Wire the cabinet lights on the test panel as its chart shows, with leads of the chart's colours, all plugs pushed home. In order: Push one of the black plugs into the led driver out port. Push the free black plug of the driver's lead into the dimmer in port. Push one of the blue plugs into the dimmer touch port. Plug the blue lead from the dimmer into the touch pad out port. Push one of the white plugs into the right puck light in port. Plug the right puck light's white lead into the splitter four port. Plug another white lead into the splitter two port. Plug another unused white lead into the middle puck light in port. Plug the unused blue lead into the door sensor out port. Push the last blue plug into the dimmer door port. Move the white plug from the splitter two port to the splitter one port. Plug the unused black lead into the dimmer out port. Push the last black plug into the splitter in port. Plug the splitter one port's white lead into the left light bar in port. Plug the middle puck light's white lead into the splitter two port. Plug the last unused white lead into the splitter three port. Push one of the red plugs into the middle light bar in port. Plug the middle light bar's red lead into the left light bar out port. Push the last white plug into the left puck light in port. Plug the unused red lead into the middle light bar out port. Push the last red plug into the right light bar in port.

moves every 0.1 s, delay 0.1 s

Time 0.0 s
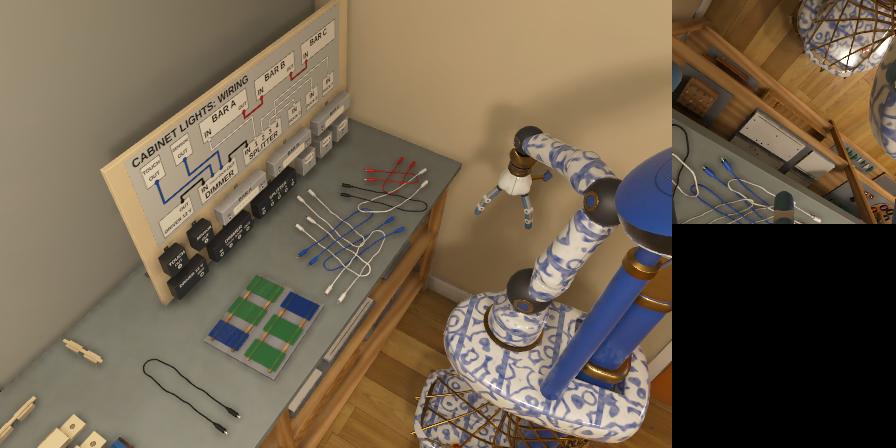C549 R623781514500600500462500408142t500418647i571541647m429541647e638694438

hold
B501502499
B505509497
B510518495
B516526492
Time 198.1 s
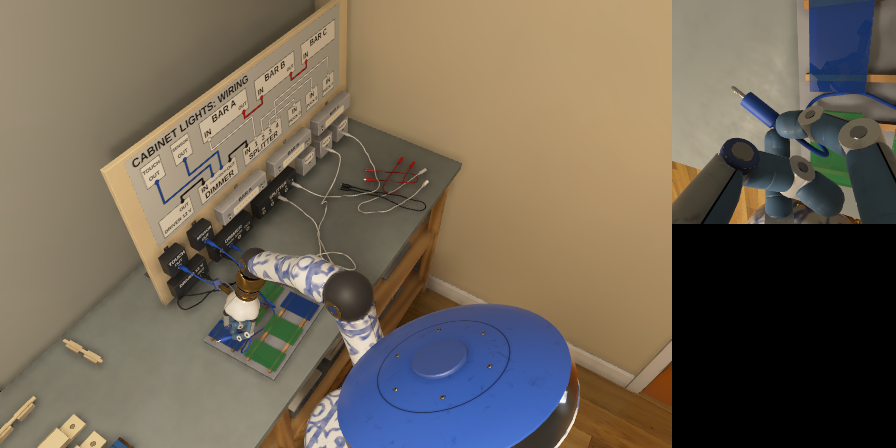C549 R435809434469593482588535531012t500527601i507499641m493498642e507713395

R518502547505527499500
R517504548504527500500
R516505549504527502500
R514506551504527503500
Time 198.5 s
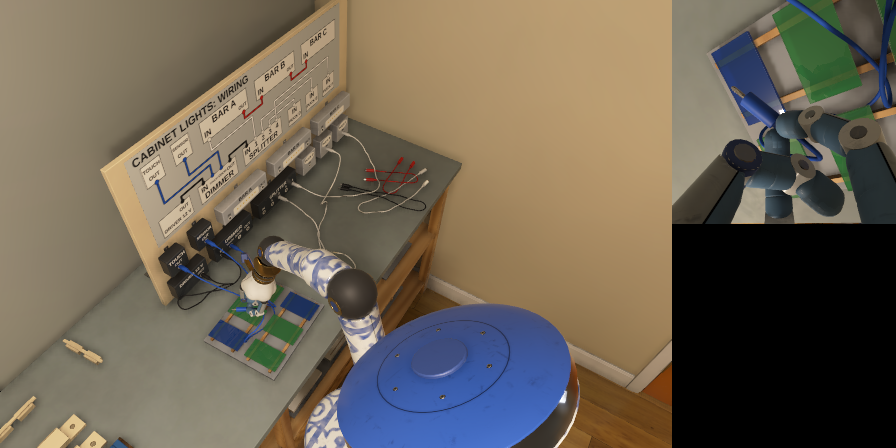C549 R442810452466594498594534501012t500528601i507499641m493498642e508713397

R512508552503525504500
R509509553503523505500
R508511554503522505500
R504512554502518505500
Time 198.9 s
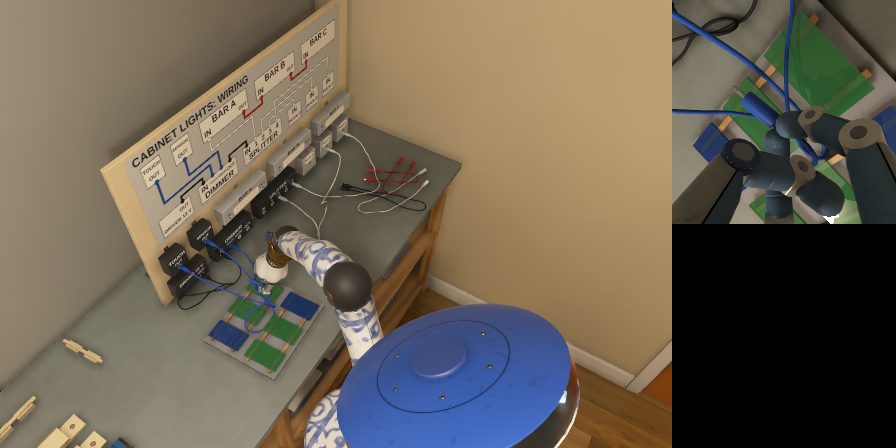C549 R448813478463591516584540465012t500528600i507499641m493498642e504717406

R498513554502514505500e490519533
R491515556502510504500
R485516554
R479516547501502501500
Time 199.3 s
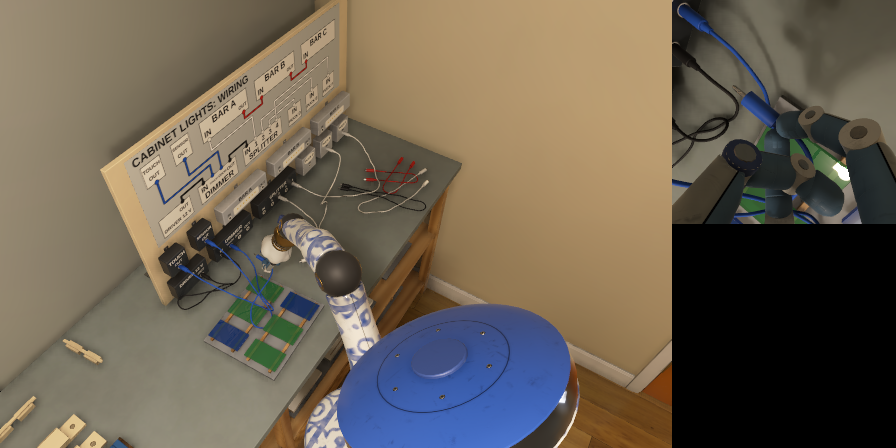C549 R448818498462589524575545451012t500527601i507499641m493498642e500724417

R477514538
R476511528
R478509519
R485506510
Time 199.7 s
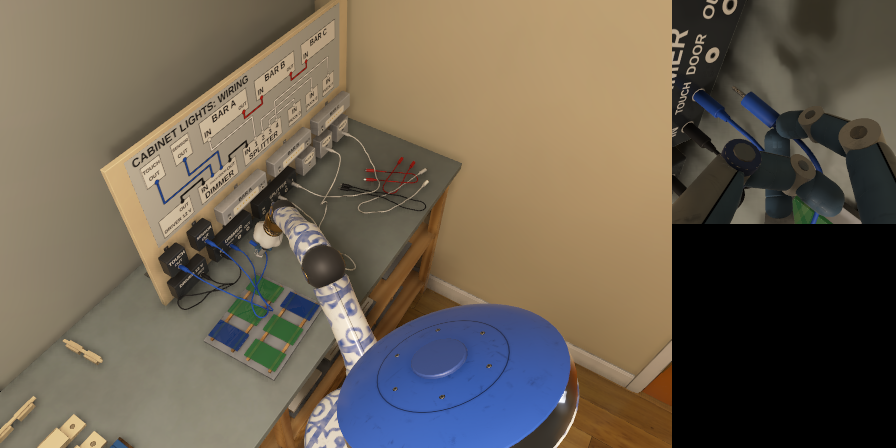C549 R438824516462589525574545450012t500528600i507499641m493498642e491739431

R494502503
hold
hold
R498500503499498497500
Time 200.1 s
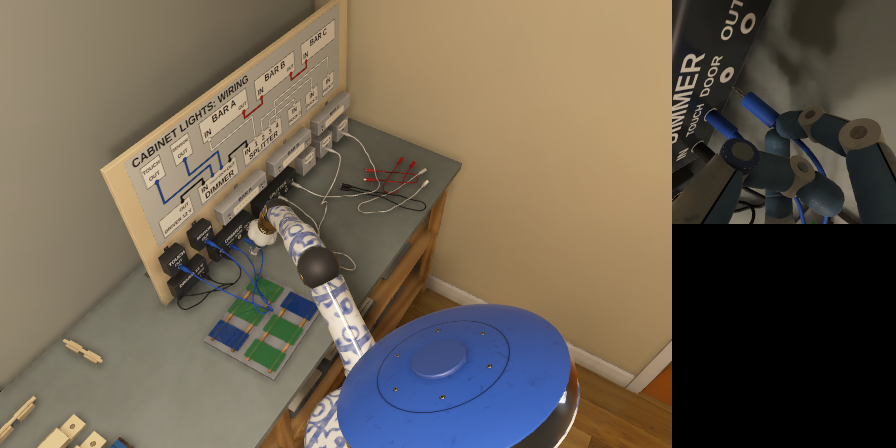C549 R436825518462589526574546450012t500527601i507499641m493498642e490740432

R496501505497496495500
R495502506496496494500
R496501505497497496500
R496500503
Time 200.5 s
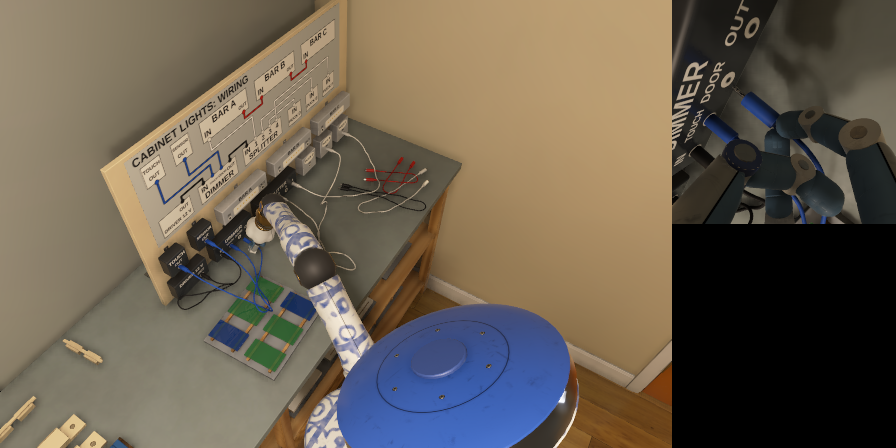C549 R434826519467592520579539452012t500528600i507499641m493498642e487747435

R497500503
R496500503500500500500
R495500504
hold
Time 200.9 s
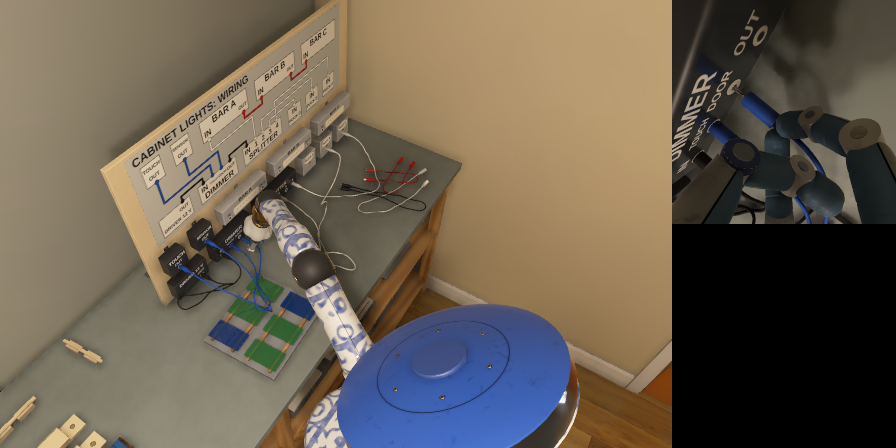C549 R433826520468593519579538452012t500528600i507499641m493498642e486749436

hold
hold
hold
R495498502
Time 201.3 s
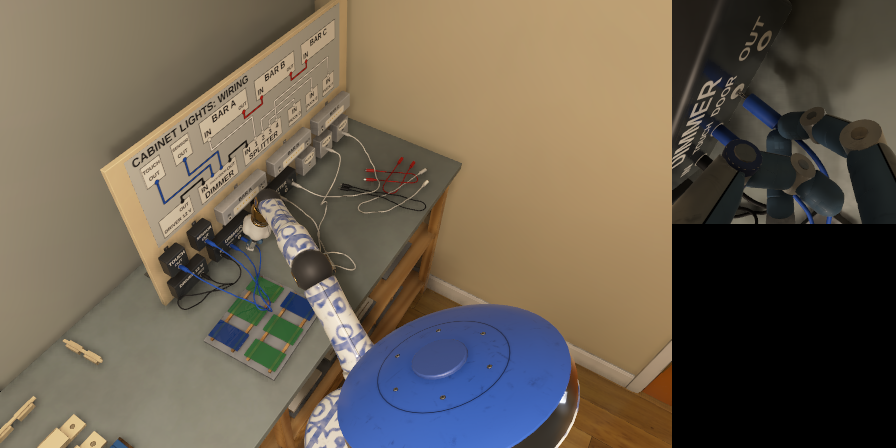C549 R432826521468593519579538452012t500527601i507500642m493500642e486750437

R492497504
R490498506
R489498507
R488498507
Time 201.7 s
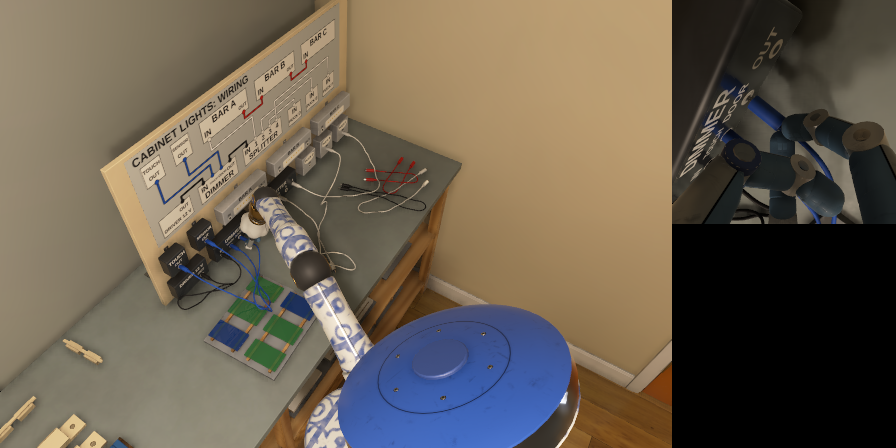C549 R430825523468593519580537452014t500528600i506506643m492505643e484754439

R487498507t500501501
Rt500501502i485489488m515490490
R493500503
Ri485488488m515490490
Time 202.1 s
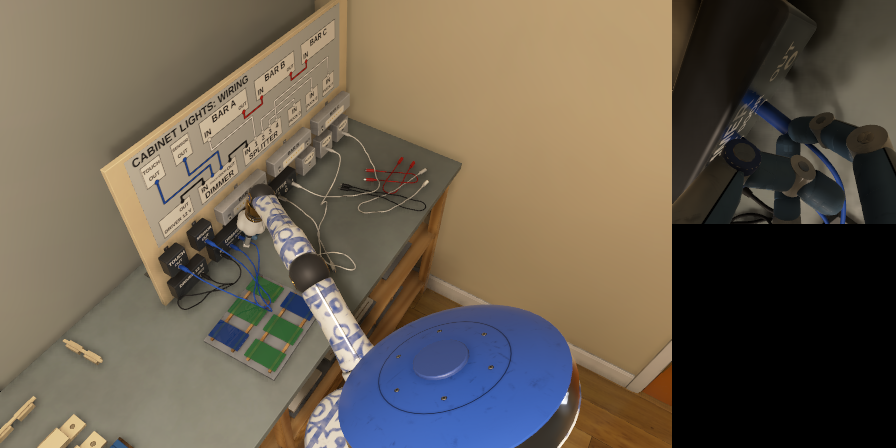C549 R428824524468593519580537452018t500528602i506509643m492508644e483757440

Rt500500498
Rt500499498i500499497m500500498
Ri508504499m492504499
Ri508504499
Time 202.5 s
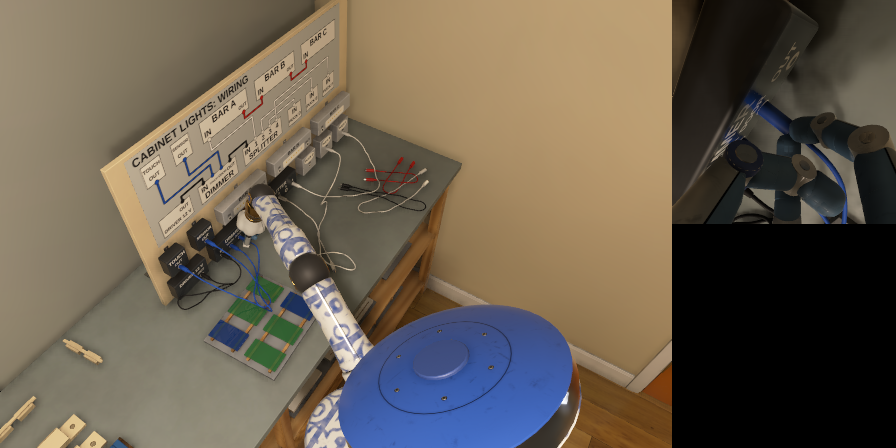C549 R427824524468593519580537452021t500528600i508511642m491510643e483757440

R497500501i508503499m491502499
Rt500500501i508504499m493503500
R500499500500500500500t500501501i505501502m497500502
Rt500501502i502498504m500499503
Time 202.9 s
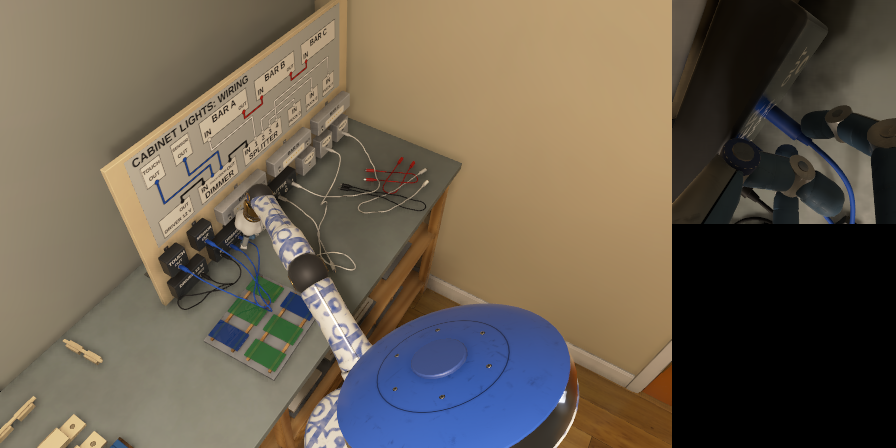C549 R426824525468593519580538452033t500528601i517514642m482513643e483758440

Ri498495503m502497503
Ri498496503
hold
Rm501499501
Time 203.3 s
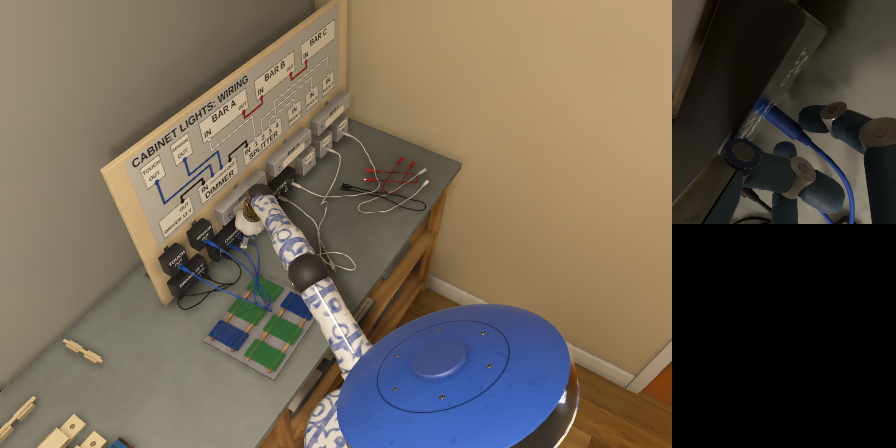C549 R426824525468593519580537452029t500529603i517510647m483510646e483758440

hold
Ri500499500
R501498499
R507490493
R515480486
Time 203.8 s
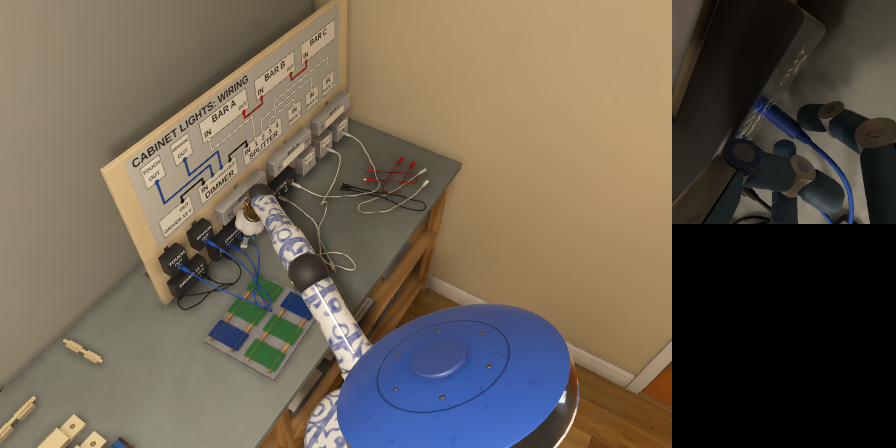C549 R428823524468593519579538452029t500529603i517510647m484510647e484755439

R521473476
R523471467
R522474457500500500500
R521479450500500500500
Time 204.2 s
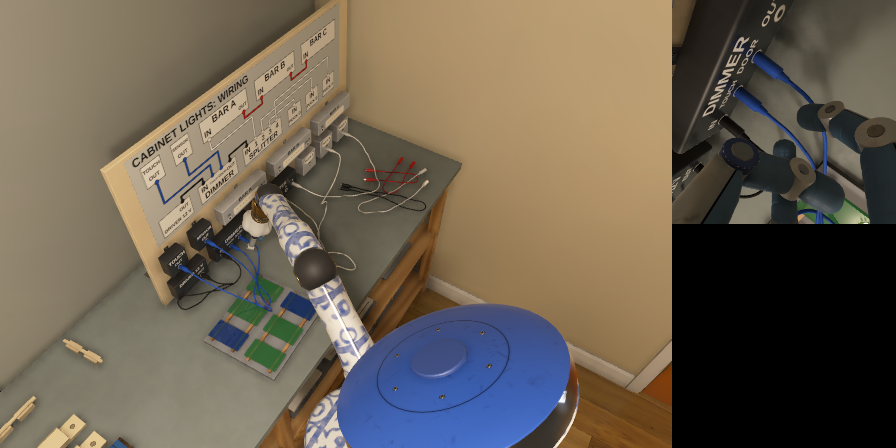C549 R436812510467592520579539453029t500529603i517510647m484510647e490735426

R518487444501501501500
R515493443501501502500
R511499444501501503500
R508503449501501503500
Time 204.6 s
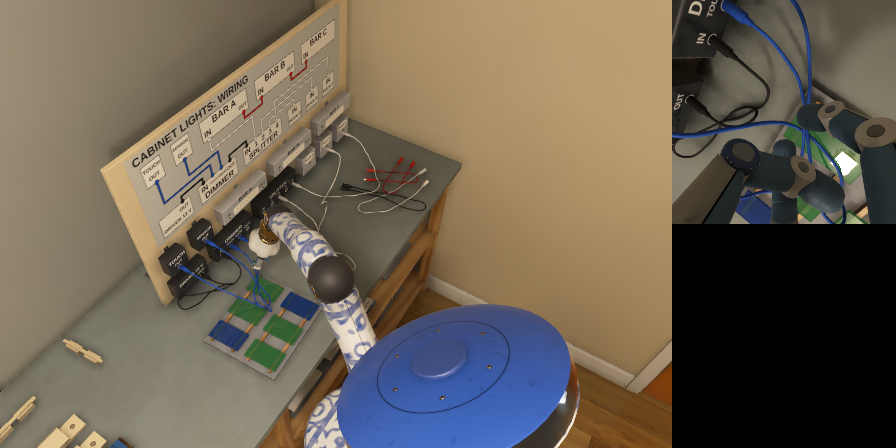C549 R442808490464590523577543453029t500529603i517510647m484510647e497721411

R504503468501501502500
hold
R500501500
hold
